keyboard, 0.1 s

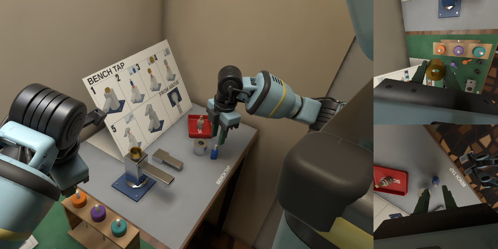R 150 560 647, -1 100 -1, 48 0 -88, 32. L -204 419 327, -21 95 24, 67 32 -67, 41. Base. Camera 654, 5 62 78, 100 -9 0

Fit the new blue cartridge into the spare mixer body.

R> a1 L> x10
